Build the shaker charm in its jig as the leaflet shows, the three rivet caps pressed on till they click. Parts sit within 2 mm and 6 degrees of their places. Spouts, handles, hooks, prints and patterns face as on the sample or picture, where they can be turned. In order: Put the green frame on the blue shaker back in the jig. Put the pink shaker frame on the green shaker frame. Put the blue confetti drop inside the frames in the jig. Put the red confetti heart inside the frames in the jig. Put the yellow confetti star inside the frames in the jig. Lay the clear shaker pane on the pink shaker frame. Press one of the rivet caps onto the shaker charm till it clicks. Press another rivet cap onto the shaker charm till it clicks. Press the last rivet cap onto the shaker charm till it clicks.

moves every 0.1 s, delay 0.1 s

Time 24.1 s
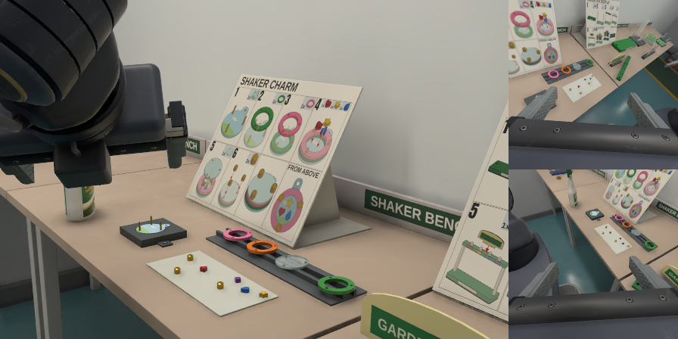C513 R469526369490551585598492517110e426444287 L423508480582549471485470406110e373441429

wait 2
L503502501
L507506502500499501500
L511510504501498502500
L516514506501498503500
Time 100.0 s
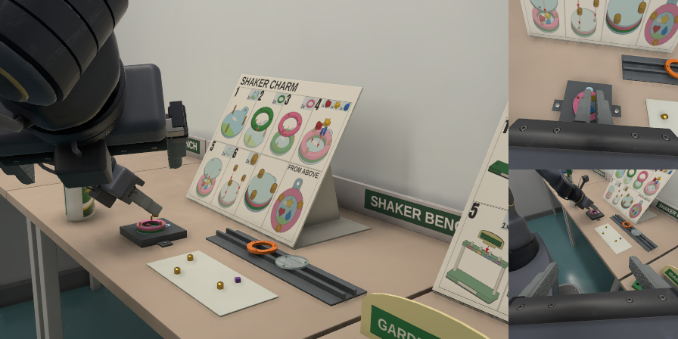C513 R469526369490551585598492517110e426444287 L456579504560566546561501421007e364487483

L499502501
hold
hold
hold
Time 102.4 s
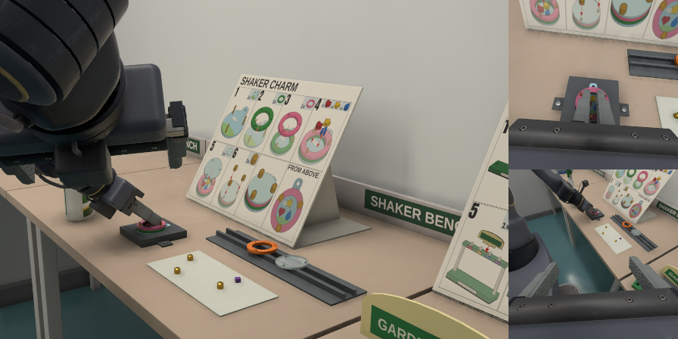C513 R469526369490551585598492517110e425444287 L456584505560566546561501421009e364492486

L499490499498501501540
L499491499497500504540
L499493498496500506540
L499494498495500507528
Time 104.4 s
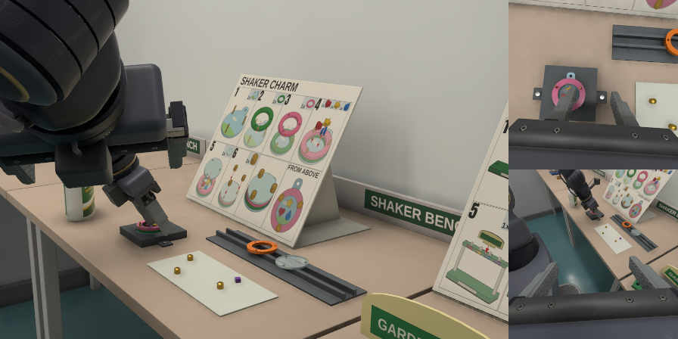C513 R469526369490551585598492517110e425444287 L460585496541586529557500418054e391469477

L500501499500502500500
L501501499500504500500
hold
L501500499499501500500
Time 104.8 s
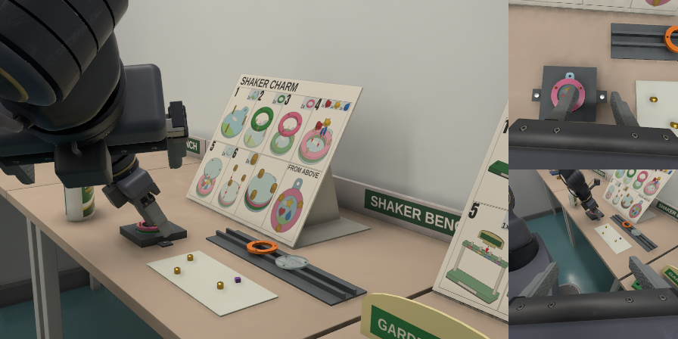C513 R469526369490551585598492517110e426444287 L460585495542586528554501416054e391469477

hold
hold
L499501500
L499500500
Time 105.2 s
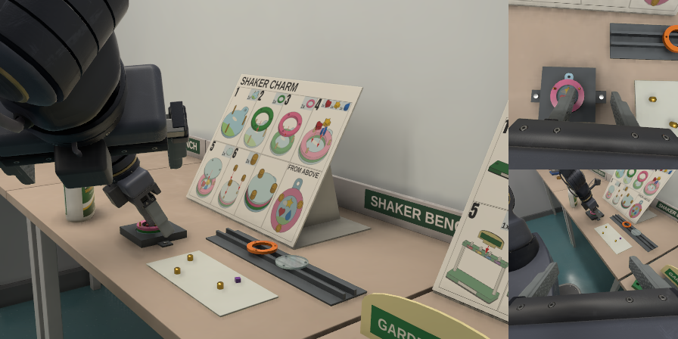C513 R469526369490551585598492517110e426444287 L460585495542587527554500416054e392469476

L499497500500500500500
L499494500
L500491500
L499490502501500498500
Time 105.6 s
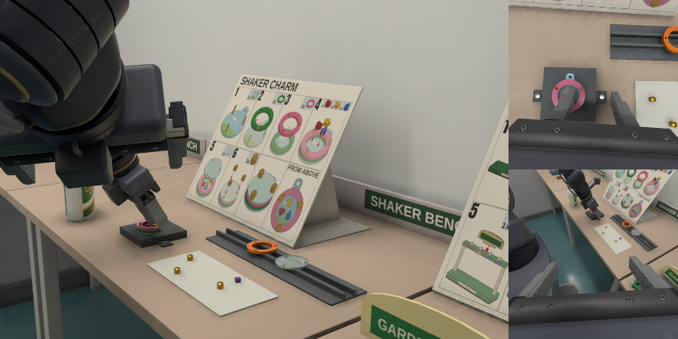C513 R469526369490551585598492517110e425444287 L460583496542587527554500416054e392468475

L495493507503500495500
L492496512505500493500
L491496516506500491500
L491495516506500491500
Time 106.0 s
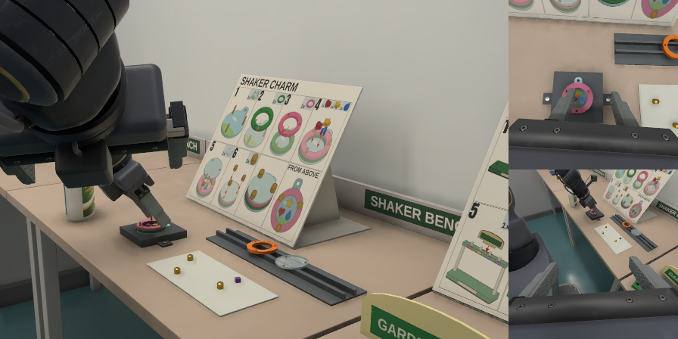C513 R469526369490551585598492517110e425444287 L458581500550581532554500416054e380472478

L492496513505500492500
L495497509503500494500
hold
L500499501501500499500
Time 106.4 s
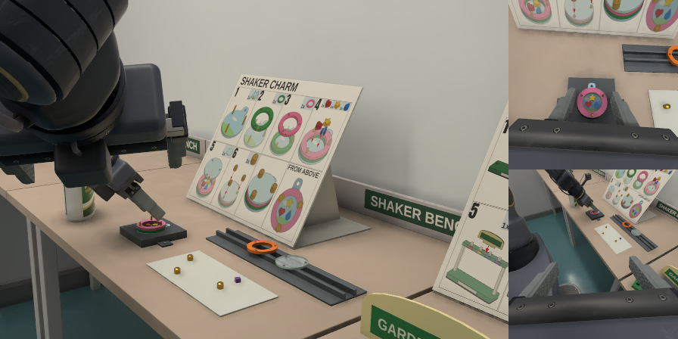C513 R469526369490551585598492517110e426444287 L455579505556575536554500416054e370478480

L500499499
hold
L501499498500500500509
L504499496
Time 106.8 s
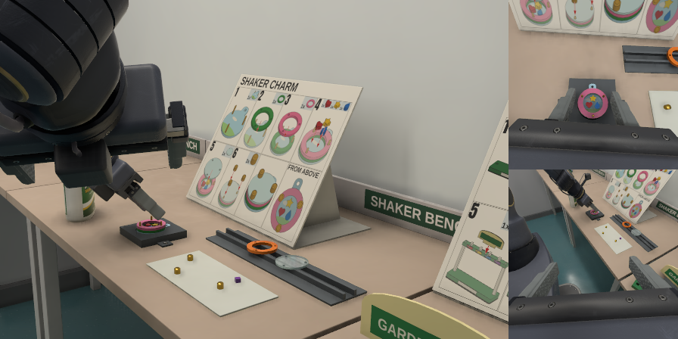C513 R469526369490551585598492517110e425444287 L456579505556574536554500416054e370478480

L509500493
L518500488500499501500
L526500483499498501500
L535500478499497501500
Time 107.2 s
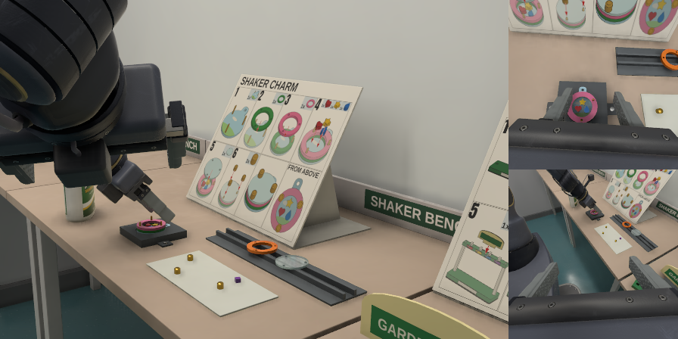C513 R469526369490551585598492516110e425444287 L463580500555575536555500417063e377479482

L540500475499497502500
L543500473499497502500
L545499472500497501500
L545500472499497501500
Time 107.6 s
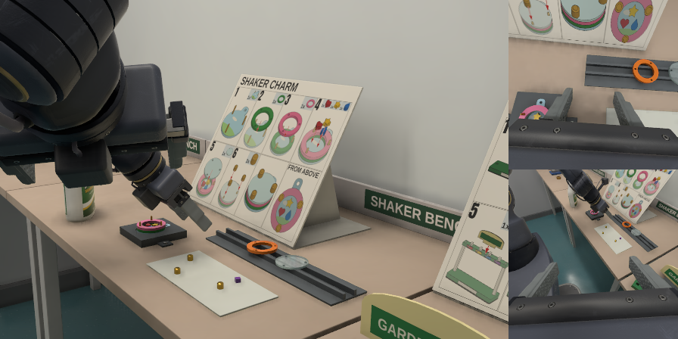C513 R469526369490551585598492516110e425444287 L481580489552577538559500419063e396482485

L546500471499497501500e547515500
L545500471499497501500e547516497
L544499472499497501500e545515494
L544499472499497501500
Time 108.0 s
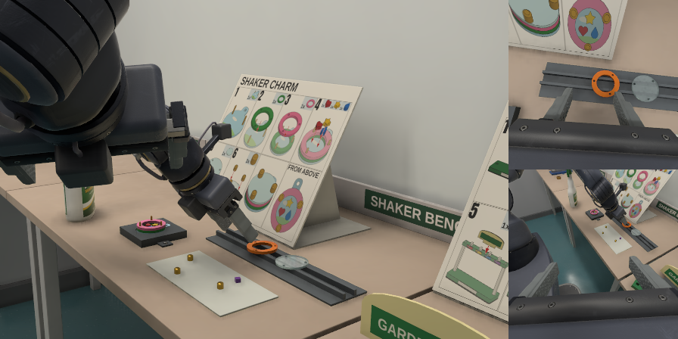C513 R469526369490551585598492517110e425444287 L501580477549578539563500422063e416488483

L540500474499497501500
L534501478
L527501483500499500500
L516502490500499500500
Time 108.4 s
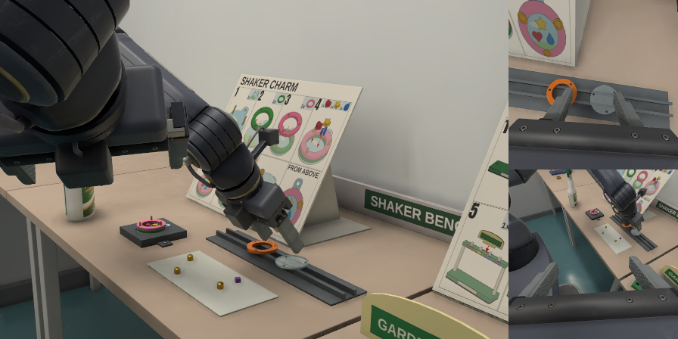C513 R469526369490551585598492516110e425444287 L515581468546579540565500424063e429493479

L509502494500499500500
L503503498
L501501499
hold
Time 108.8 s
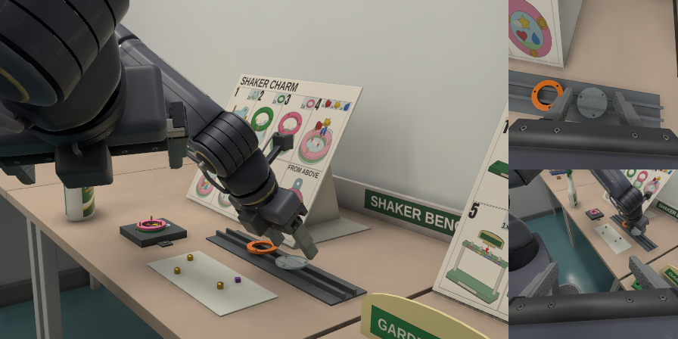C513 R469526369490551585598492517110e425444287 L518582466546579540566500425063e434495477

hold
L499501499
L499504499
L498507499
L498508499
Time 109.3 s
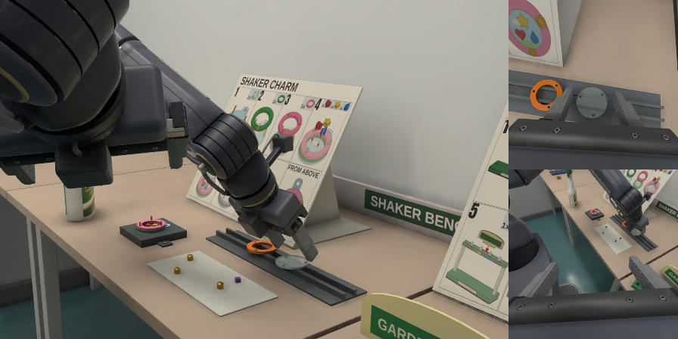C513 R469526369490551585598492517110e425444287 L518583466546579540566500425063e435496477

L498507500
L499504500
L499502500
hold
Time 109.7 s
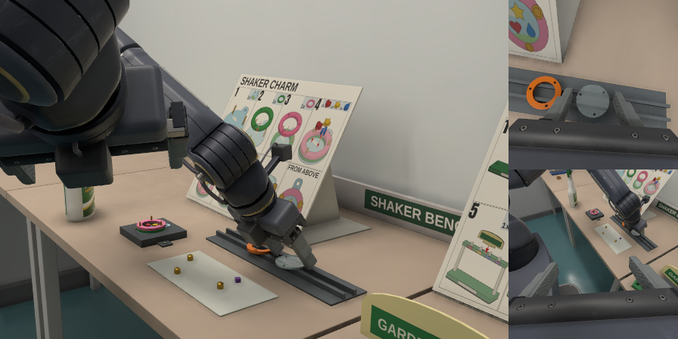C513 R469526369490551585598492517110e425444287 L518586466546579540566500425063e435498477

hold
L499499499500500500486
hold
hold
L500499500
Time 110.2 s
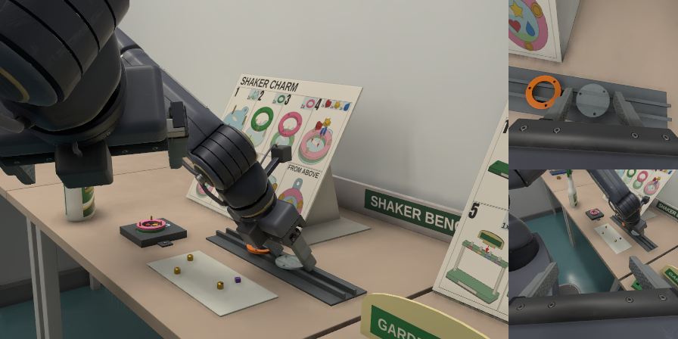C513 R469526369490551585598492517110e425444287 L518587465546579540566500425054e435498477

hold
hold
L499499500500500500496
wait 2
L499495499
L499490499
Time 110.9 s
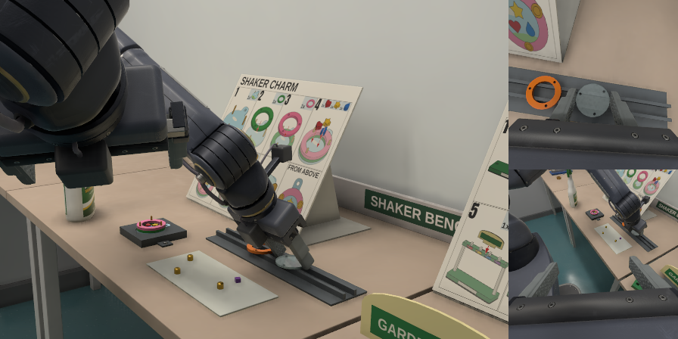C513 R469526369490551585598492517110e425444287 L518587466546579540566500425052e435497477

L500484499
L499481500
L494484503500501500500
L487489506e485492506
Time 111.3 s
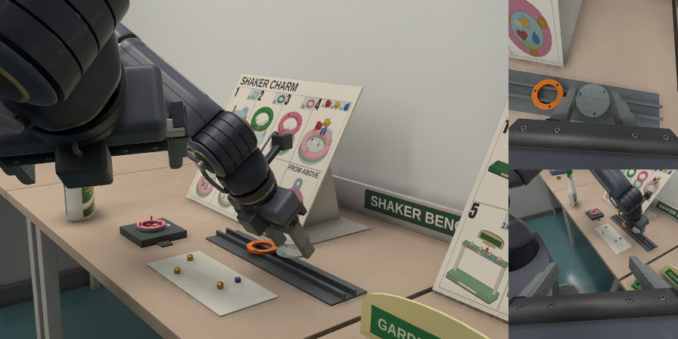C513 R469526369490551585598492517110e425444287 L518580466546579540566500425052e433492477

L479495511500502500500
L471499515500503500500
L462500520500504500500
L456500523500504500500
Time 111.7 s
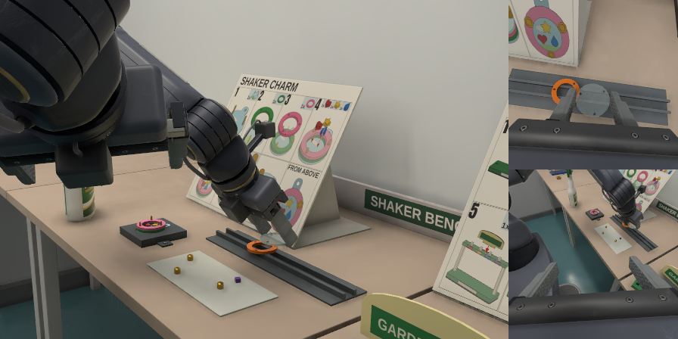C513 R469526369489551585598493517110e425444287 L510578470547579539563500423052e425490480

L453500525500505500500
L452501525500505500500
L452501525500505500500e451486503
L453500524500505500500e453486499
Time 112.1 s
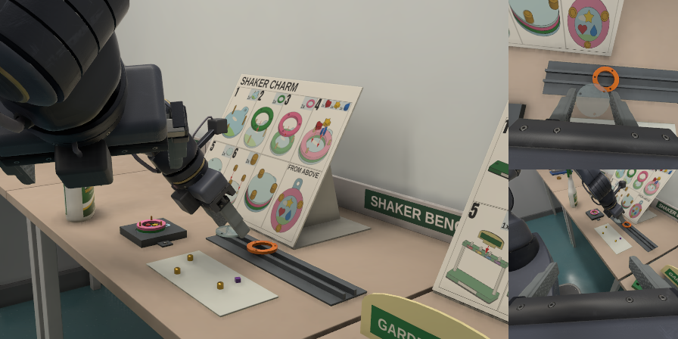C513 R469526369489551585598492517110e426444287 L488579482550579535557500418052e401481484

L453500525500505500500e454485495
L453500525500505500500e458485491
L454500524500504500500e460486489
L458499522500504500500e466488488
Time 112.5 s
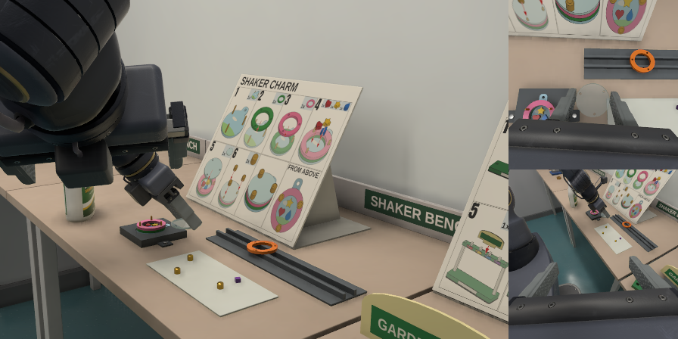C513 R469526369489551585598493517110e426444287 L471579491552579532552500414052e386477482

L463500519500504501500e472492489
L470502515500503501500e478495492
L480503510500502500500e486500496
L488503506
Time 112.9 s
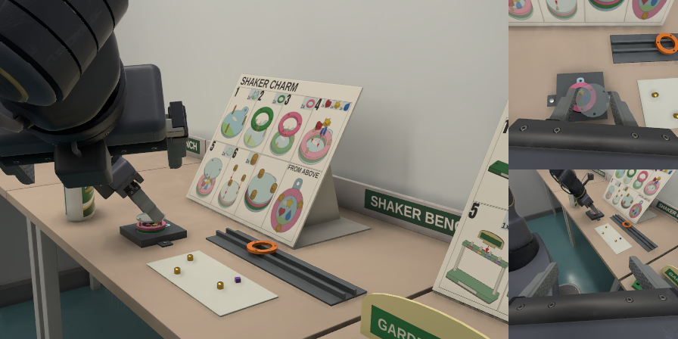C513 R469526369490551585598492517110e425445287 L454580500553580528546500411052e372473477

L495502502
L499501500
L500500500
L500500500
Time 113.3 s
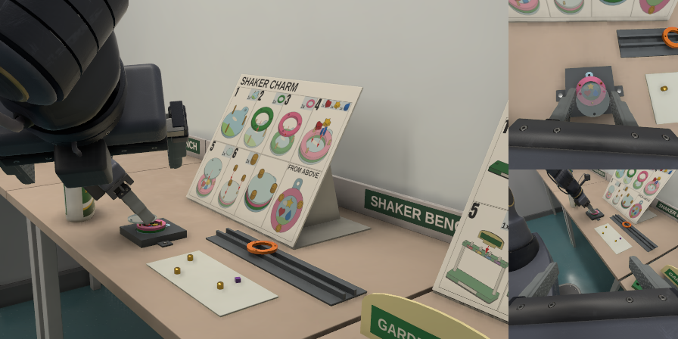C513 R469526369490551585598492517110e425445287 L452581501554580528546500411052e371474478

hold
hold
L501499501
L503499502
L506500504
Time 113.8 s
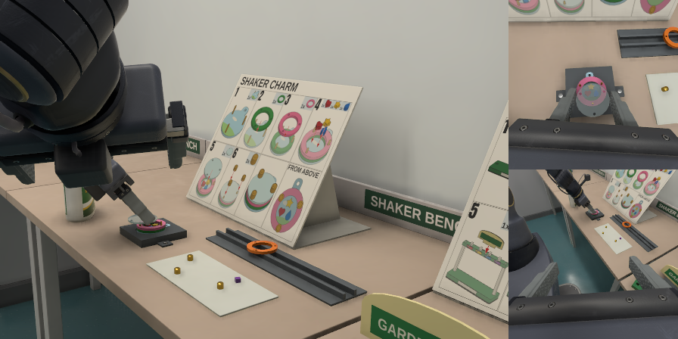C513 R469526369490551585598492517110e425445287 L453581502554579528546500411052e372474478

L508500505
L506500504
L503500502
L501501501
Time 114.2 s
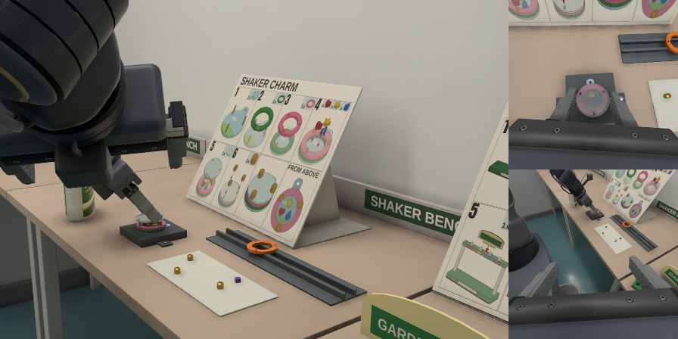C513 R469526369490551585598492517110e425445287 L455581504554580528546500411052e375474479

L500502500
L500502499
L500501499
hold
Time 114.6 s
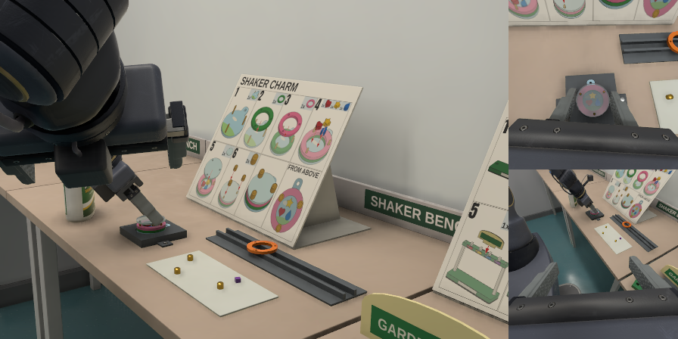C513 R469526369490551585598492517110e425445287 L456582504554580528546500411052e375475480

hold
hold
L499500499
L499501499
L500502499
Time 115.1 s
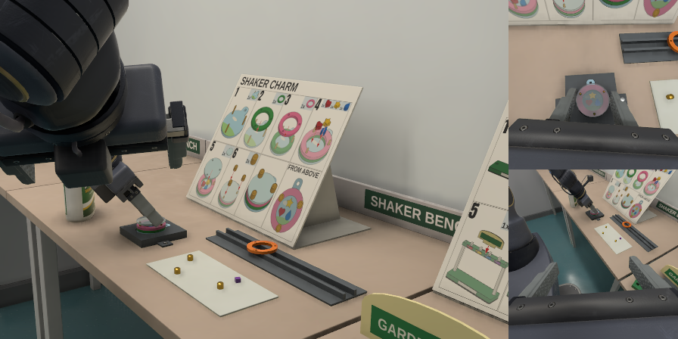C513 R469526369490551585598492517110e425445287 L455583504554579528546500411052e374476480

L500502500500500500510
L500500500500500500508
hold
hold
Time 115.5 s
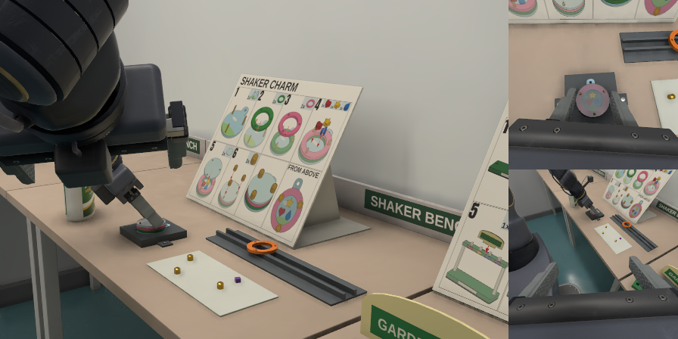C513 R469526369490551585598492517110e425445287 L456583504554580528546500411060e374477480

hold
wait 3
L499495499
L500490499
L501486498
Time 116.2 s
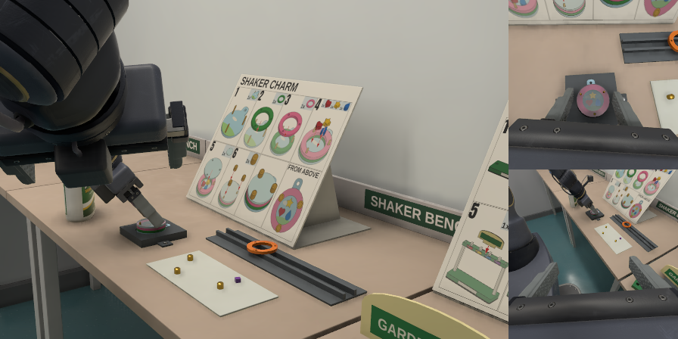C513 R469526369490551585598492517110e425445287 L455582504554580528546500411060e375474479

L502485495500499500500
L506490489500497500500
L512496482500496500460
L520500473500493500500
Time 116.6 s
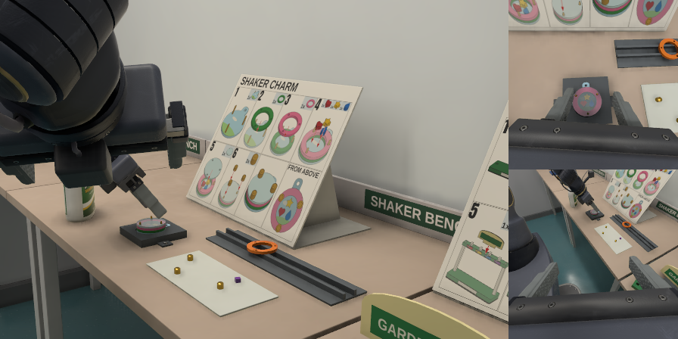C513 R469526369490551585598492517110e425445287 L458578500553580530549500413060e377471477

L526502465500491501500
L529502460500490501500
L529503459499490501500
L526504463499491500500
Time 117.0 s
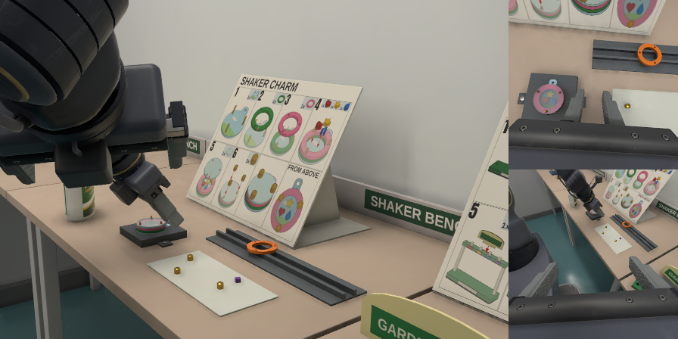C513 R469526369490551585598492516110e425445287 L470579484547580536561500421020e390478482

L520506472500493500500
L514508480500495500500
L508509488
L503507494500499500500
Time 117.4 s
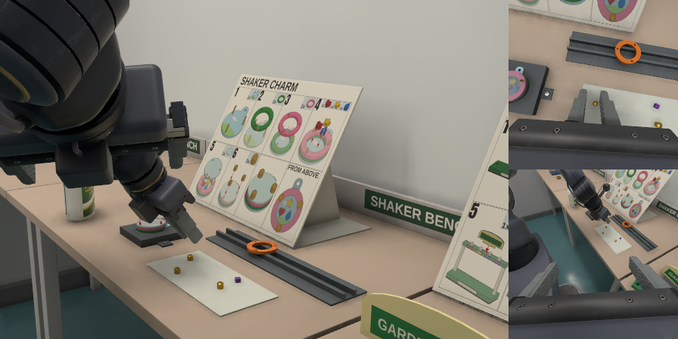C513 R469526369490551585598492517110e425445287 L477582475544581539567500426020e401485486

L500505499
hold
hold
hold
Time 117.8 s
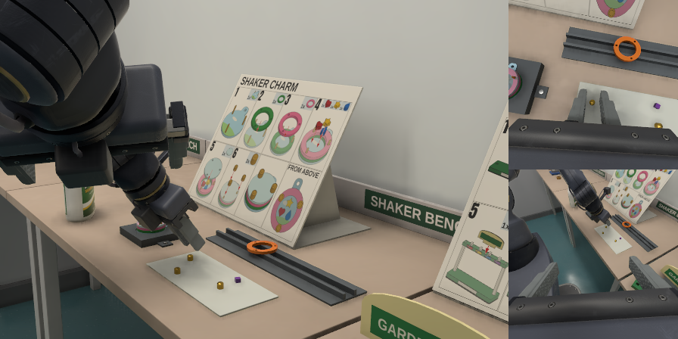C513 R469526369490551585598492517110e425445287 L477584475544581540567500426020e402487486

L499501499
L499504499
L499507499
L499509499
L499508499
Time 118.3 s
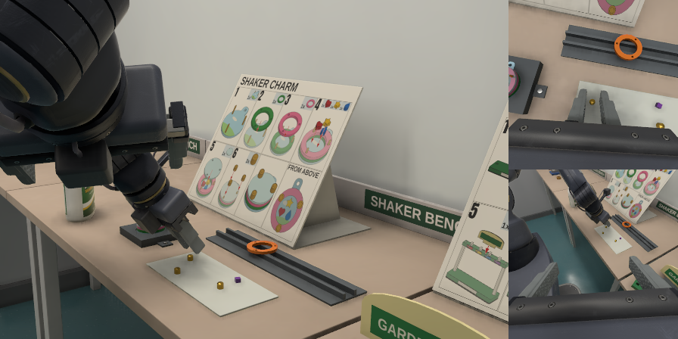C513 R469526369490551585598492517110e425445287 L477586475544581540567500426020e403489487

L499505499
L499502499
hold
hold
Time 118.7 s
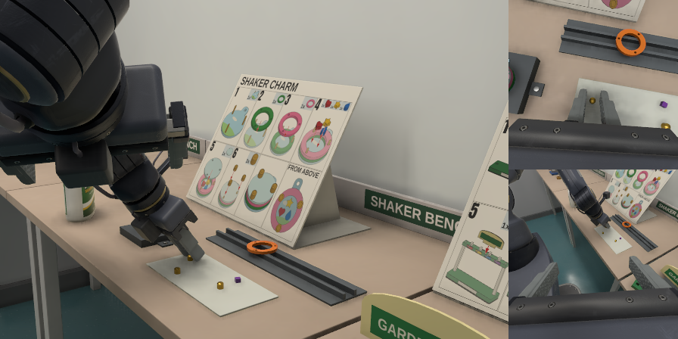C513 R469526369490551585598492517110e425445287 L477588474544581540567500426020e404491488

L499499499500500500480
hold
hold
hold
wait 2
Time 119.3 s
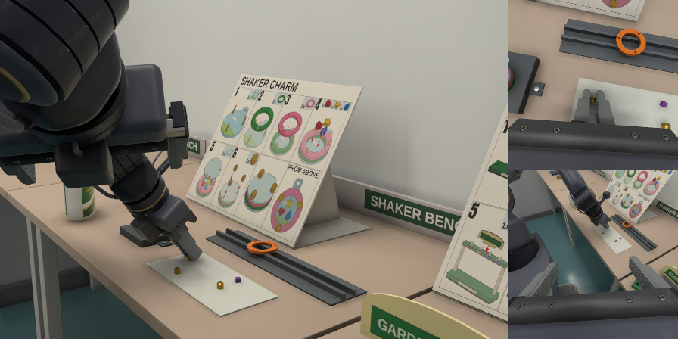C513 R469526369490551585598492517110e425445287 L477588474544581540567500426009e404491488

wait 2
L500496500
L500491500
L499483499
L499478499
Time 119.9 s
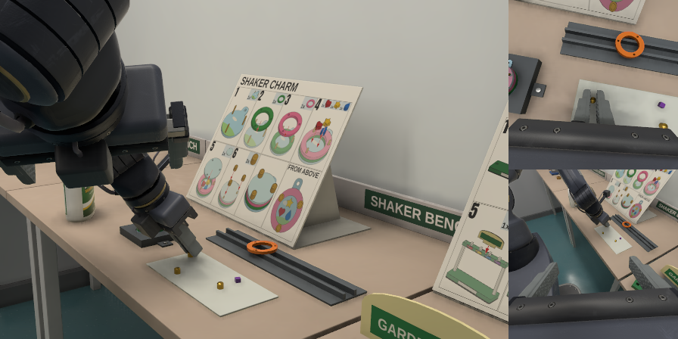C513 R469526369490551585598492517110e425445287 L477585474544581540567500426009e403487486

L499478500
L498481502
L494487508500499500500
L490495515
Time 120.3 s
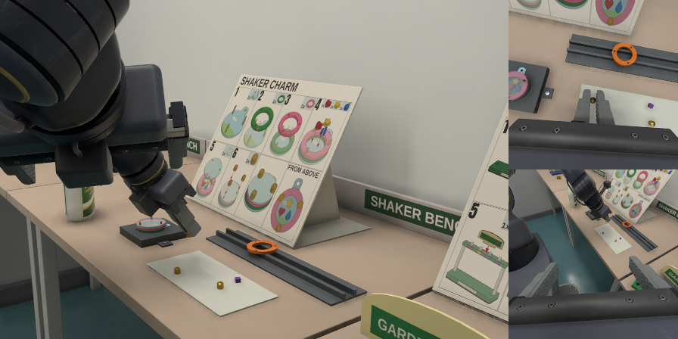C513 R469526369490551585598492517110e425445287 L476577476543581540567500426009e399479483

L484499525500498500500
L480501531500498500500
L476501536500497500500e473494497
L473501540500497500500
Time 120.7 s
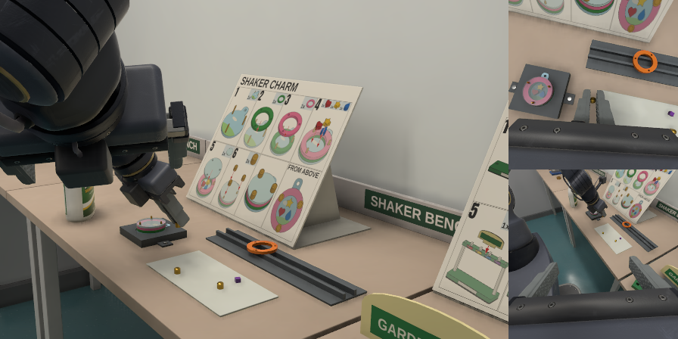C513 R469526369490551585598492517110e425445287 L469578487542581541569500428009e392477482

L473501541501497500500
L475501538501497500500
L479502532
L483502525500498500500
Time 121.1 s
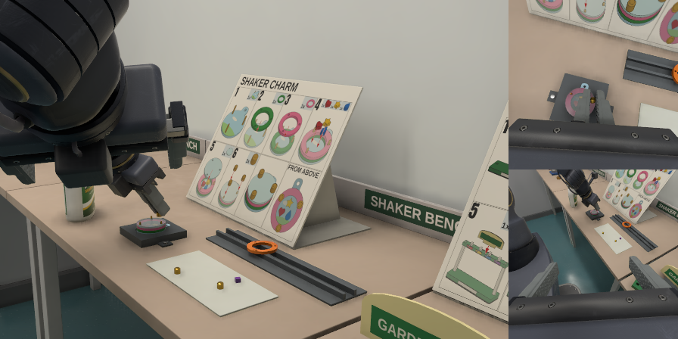C513 R469526369490551585598492517110e425444287 L459578504540581543572500431009e382474480

L489502516
L493503509
L497503503
hold
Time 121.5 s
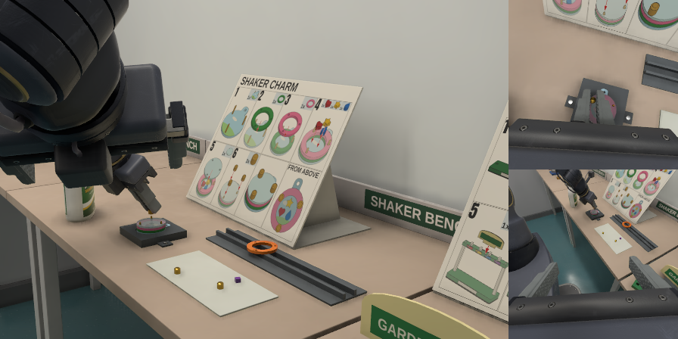C513 R469526369490551585598492517110e425444287 L454580510540581543573500432009e379474479

hold
L500499499
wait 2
L500500499
hold
L500501500
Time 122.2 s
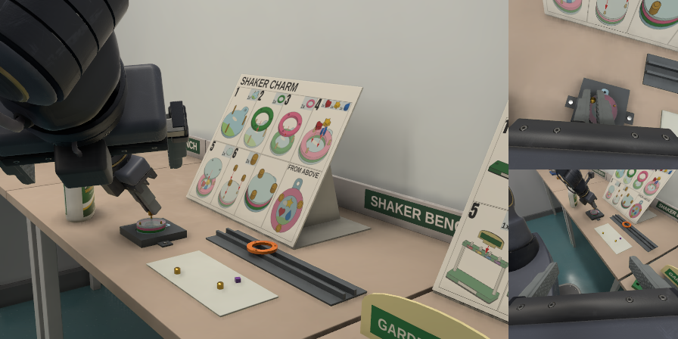C513 R469526369490551585598492517110e425444287 L455580510540581543573500432009e379474480

L500501500
L500503499
L500503499
L500503499
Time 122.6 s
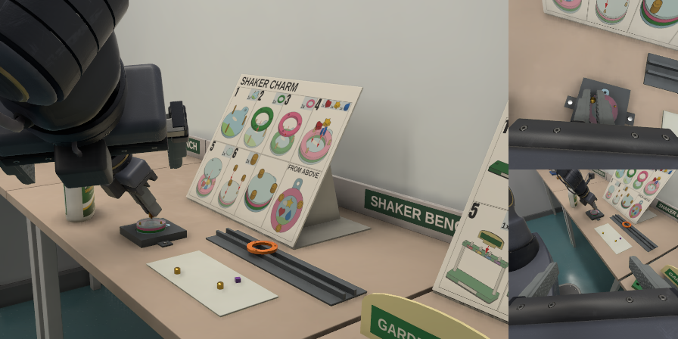C513 R469526369490551585598492517110e425445287 L455582510540581543573500432009e379476481

hold
hold
L499503499
L500504499
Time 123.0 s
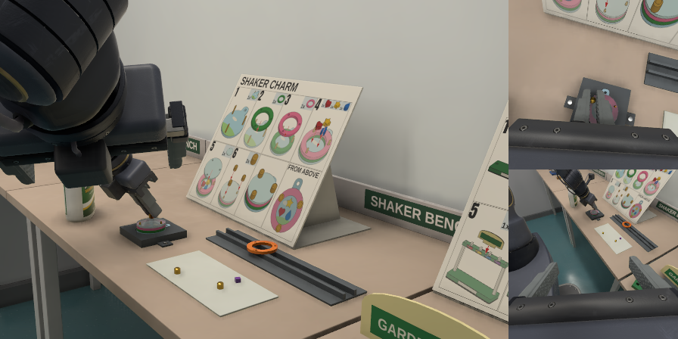C513 R469526369490551585598492517110e425444287 L455582510540581544573500432009e379476481

L500506500
L500508500
L500510500
hold
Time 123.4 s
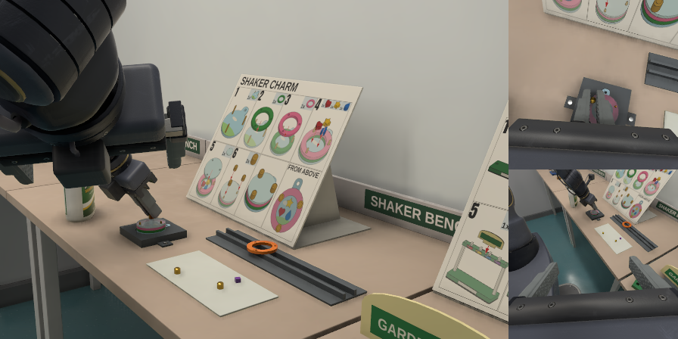C513 R468526368490551585598492517110e426444287 L455582510540580544573501432009e379477482

L500511500
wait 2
L500508499
L500506499
L500503499
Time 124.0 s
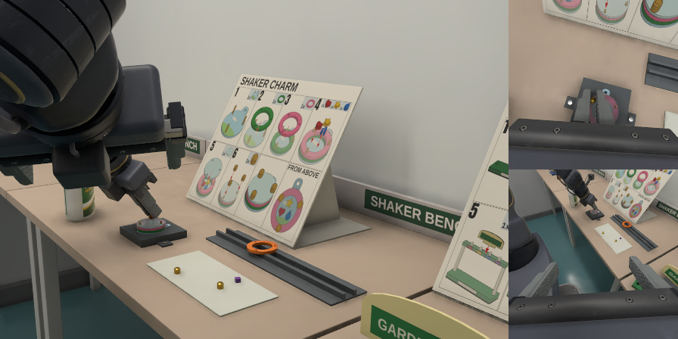C513 R469526369490551585598492516110e426445287 L455582510540580544573501432009e379477481

L500501499499500500510
L500500499499500500505
hold
hold
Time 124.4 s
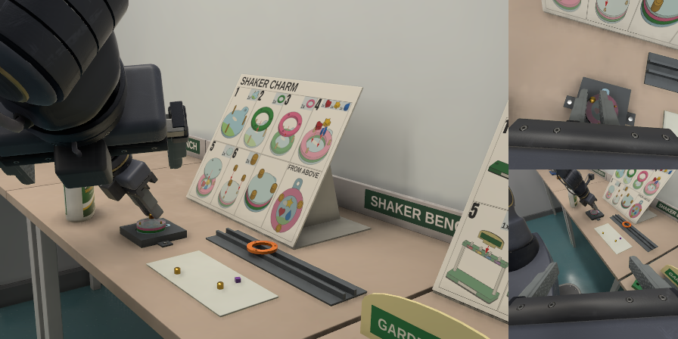C513 R469526369490551585598492517110e425445287 L455582510540581543573500432019e379477481

hold
hold
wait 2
L499496499
L500492499
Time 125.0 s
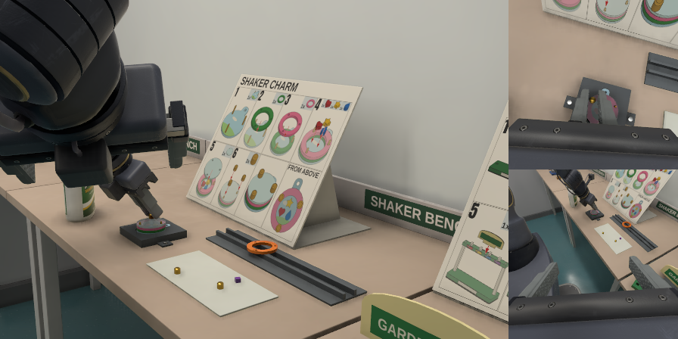C513 R469526369490551585598492517110e425445287 L455582510540581543573500432014e379476481

L500488498
L501488495
L504491489
L507496481500501500506
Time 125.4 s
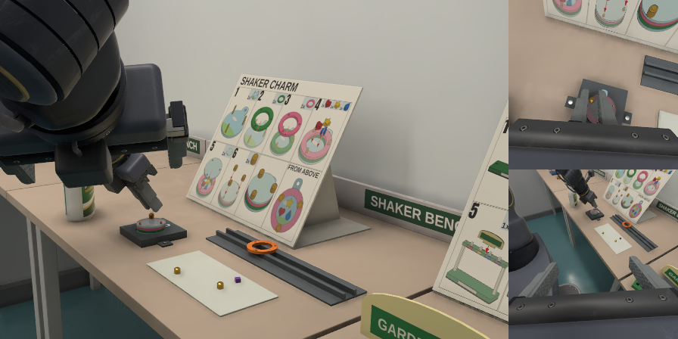C513 R469526369490551585598492517110e425445287 L455578509540581543573500432014e380472478

L510499473e503505504
L513501465500502500500
L516501458500502500500
L518502452500502500500
